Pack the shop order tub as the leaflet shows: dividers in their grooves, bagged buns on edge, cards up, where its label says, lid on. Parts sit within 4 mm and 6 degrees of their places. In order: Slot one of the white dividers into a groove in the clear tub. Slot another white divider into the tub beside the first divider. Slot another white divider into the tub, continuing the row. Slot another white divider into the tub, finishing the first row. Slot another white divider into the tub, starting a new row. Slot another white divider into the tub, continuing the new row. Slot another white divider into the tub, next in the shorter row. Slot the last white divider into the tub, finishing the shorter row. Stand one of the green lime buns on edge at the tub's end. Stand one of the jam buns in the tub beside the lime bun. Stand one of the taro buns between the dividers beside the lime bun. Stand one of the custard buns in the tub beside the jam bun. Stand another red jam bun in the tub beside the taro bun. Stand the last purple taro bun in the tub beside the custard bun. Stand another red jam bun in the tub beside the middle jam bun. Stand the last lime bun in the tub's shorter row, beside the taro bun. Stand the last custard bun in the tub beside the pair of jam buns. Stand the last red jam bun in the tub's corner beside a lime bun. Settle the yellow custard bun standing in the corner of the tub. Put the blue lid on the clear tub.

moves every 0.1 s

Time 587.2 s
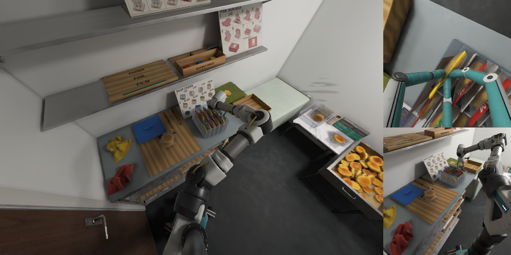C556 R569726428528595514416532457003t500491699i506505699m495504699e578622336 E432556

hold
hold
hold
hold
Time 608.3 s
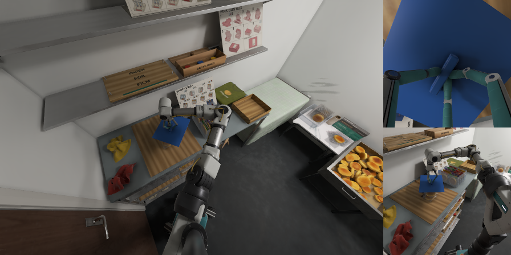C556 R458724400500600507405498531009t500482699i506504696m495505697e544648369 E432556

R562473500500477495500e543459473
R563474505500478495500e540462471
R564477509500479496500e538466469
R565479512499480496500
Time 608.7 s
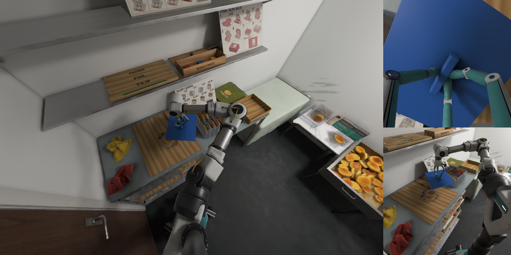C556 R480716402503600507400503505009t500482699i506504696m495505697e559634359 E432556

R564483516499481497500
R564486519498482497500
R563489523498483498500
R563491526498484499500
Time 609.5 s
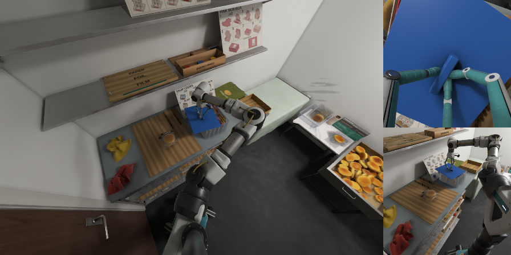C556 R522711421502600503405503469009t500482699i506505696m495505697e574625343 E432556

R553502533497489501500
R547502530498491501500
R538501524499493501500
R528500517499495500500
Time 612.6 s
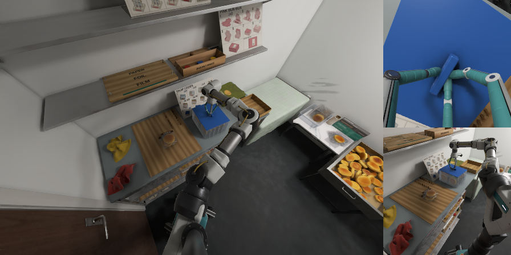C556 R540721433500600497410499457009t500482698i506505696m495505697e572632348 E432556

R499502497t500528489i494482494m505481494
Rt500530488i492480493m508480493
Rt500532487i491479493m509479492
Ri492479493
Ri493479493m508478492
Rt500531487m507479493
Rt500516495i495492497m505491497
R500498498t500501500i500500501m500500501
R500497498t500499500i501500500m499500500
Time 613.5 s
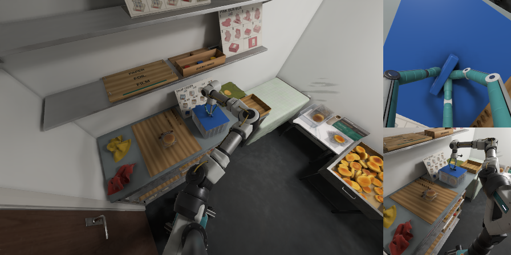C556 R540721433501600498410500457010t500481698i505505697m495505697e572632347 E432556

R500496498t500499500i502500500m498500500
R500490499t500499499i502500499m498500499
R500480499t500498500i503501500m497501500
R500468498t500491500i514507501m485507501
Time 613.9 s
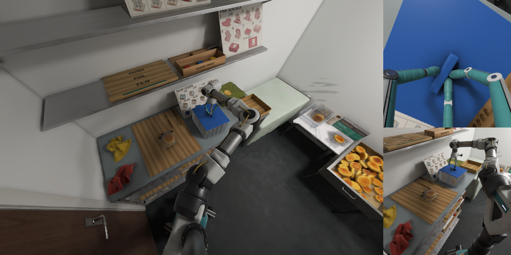C556 R540719432501600498410500457015t500479698i508507697m492507697e572631347 E432556

R501459495t500485501i522511502m477511502
R503452492t500485501i520510502m480510502
R505447490t500492500
R505449489t500499500
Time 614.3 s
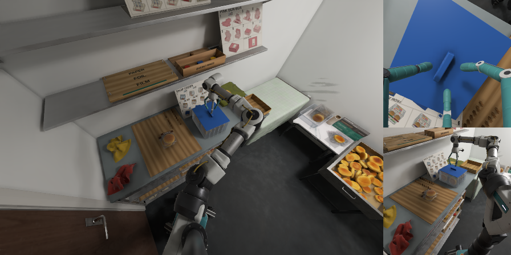C556 R541704431501600499410500457059t500462699i530518699m470518699e574627344 E432556

R505456489
R504469491
hold
hold
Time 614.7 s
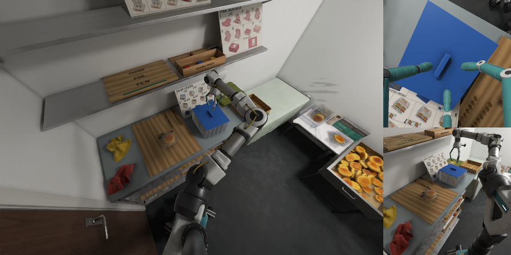C556 R543692428501600499410500457059t500463699i531518699m469518699e575624342 E432556

R499497499
R499498499
hold
hold
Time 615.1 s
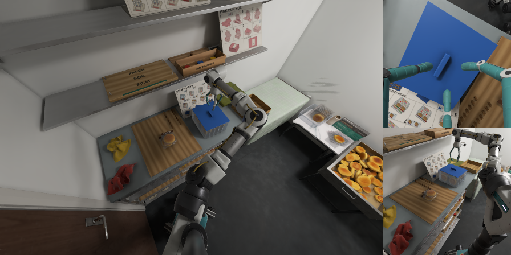C556 R543692428501600498410500457059t500463699i531518699m469518699e575624342 E432556

hold
hold
hold
hold
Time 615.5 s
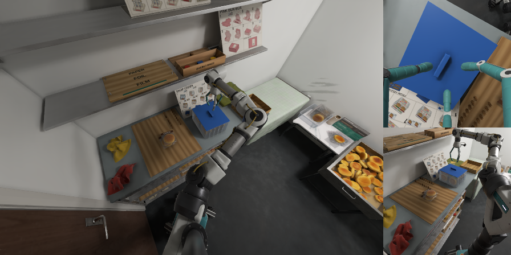C556 R543692428501600498410500457059t500463699i531518699m469518699e575624342 E432556

hold
hold
hold
hold
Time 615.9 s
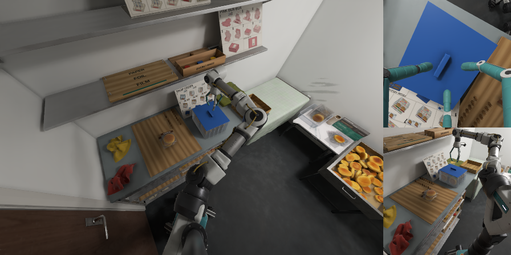C556 R543692428501600498410500457059t500463699i531518699m469518699e575624342 E432556

done
